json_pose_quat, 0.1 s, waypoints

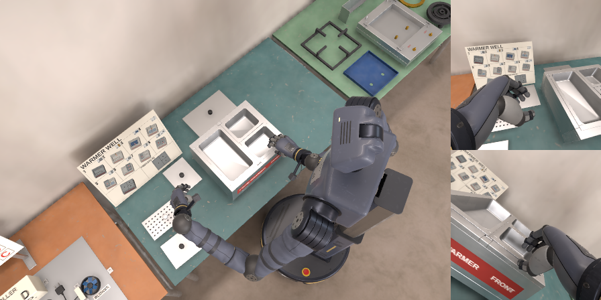R 329 -128 196, 47 -13 -87, 85 -20 48, 25, tips 15 27 124, 21 67 125, 4 67 125, -12 67 121, -28 69 109. L 540 231 282, -14 -55 -82, -97 25 0, 29, tips 15 -25 125, 21 -70 126, 4 -68 126, -12 -66 121, -28 -69 109. Base. Camera 157 508 1737, 22 -32 -92, -89 -46 -5
{"right": {"position": [0.329, -0.128, 0.196], "rotation": [0.203, 0.760, 0.599, 0.147], "gripper": 0.025, "thumb": [0.015, 0.027, 0.124], "index": [0.021, 0.067, 0.125], "middle": [0.004, 0.067, 0.125], "ring": [-0.012, 0.067, 0.121], "little": [-0.028, 0.069, 0.109]}, "left": {"position": [0.540, 0.231, 0.282], "rotation": [0.237, 0.584, -0.754, 0.183], "gripper": 0.029, "thumb": [0.015, -0.025, 0.125], "index": [0.021, -0.070, 0.126], "middle": [0.004, -0.068, 0.126], "ring": [-0.012, -0.066, 0.121], "little": [-0.028, -0.069, 0.109]}, "base": [0.000, 0.000, 0.000]}

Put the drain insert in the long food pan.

{"right": {"position": [0.329, -0.127, 0.196], "rotation": [0.209, 0.759, 0.598, 0.151], "thumb": [0.015, 0.026, 0.124], "middle": [0.004, 0.066, 0.125], "little": [-0.028, 0.068, 0.109]}, "left": {"position": [0.541, 0.232, 0.282], "rotation": [0.239, 0.582, -0.755, 0.185], "gripper": 0.096, "thumb": [0.015, 0.011, 0.123], "index": [0.024, -0.105, 0.125], "middle": [0.006, -0.105, 0.126], "ring": [-0.010, -0.040, 0.073], "little": [-0.020, -0.037, 0.071]}}
